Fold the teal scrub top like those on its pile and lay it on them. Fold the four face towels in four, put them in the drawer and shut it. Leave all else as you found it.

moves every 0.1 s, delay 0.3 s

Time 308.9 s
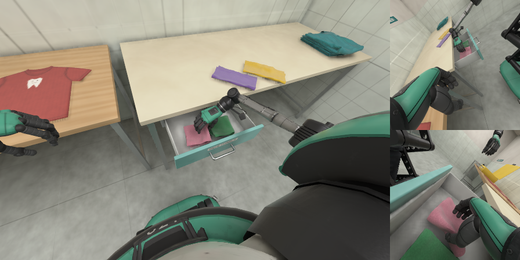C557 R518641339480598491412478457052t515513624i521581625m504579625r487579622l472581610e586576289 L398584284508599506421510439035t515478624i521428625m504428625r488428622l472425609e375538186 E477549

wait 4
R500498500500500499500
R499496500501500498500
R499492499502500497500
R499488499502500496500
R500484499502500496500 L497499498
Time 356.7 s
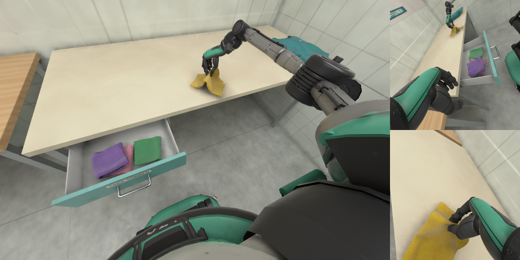C557 R521594397500600501410500543004t516532625i522551626m507551626r487548622l473549609e573544312 L351579261507599508437510423035t515478624i521428625m504428625r488428622l472425609e379526175 E477549

R496470486499492500500
R493475478499488500500i496477489
R491483473500486500500
R491492472500486500500
R490498469499487500500
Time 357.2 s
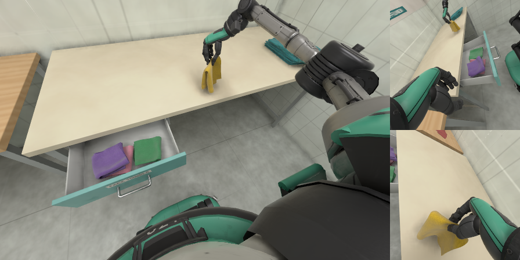C557 R519577390500600500405500530004t517533625i522552626m507551626r487547622l473549609e576539311 L351580261507599508437510423035t515478624i521428625m504428625r488428622l472425609e378526175 E477549

R490501467499488500500
R490500465499488499500e514499493
R490500463499488499500e513497494
R490500463499488499500
R490500463499488499500
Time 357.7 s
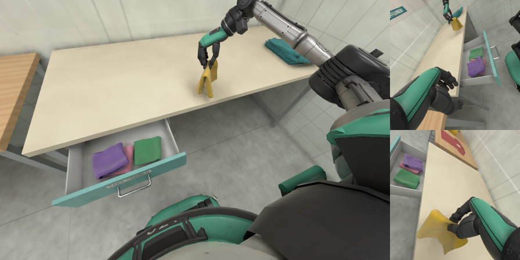C557 R514576374501600501400501509004t518533625i522553626m507551626r487547622l473549609e584539307 L351579261507599508437510423035t515478624i521428625m504428625r488428622l472425609e378526175 E477549

R490500465499489499500
R489501467499490498500
R489502469500490498500
R490504470500491499500
R490507472499492499500
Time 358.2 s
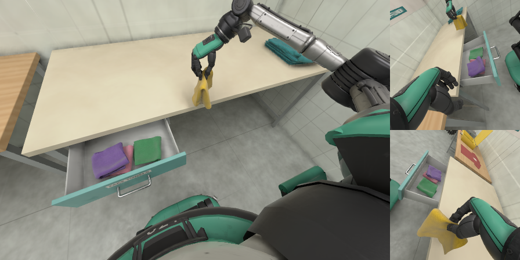C557 R508576355504600501401504488004t519533625i522553626m507551626r487547621l473549609e589539304 L351579261507599508437510423035t515478624i521428625m504428625r488428622l472425609e378526175 E477549

R491510474499492498500
R491511476500492498500
R491511477501493498500
R491511479500494498500
R492511481500495499500
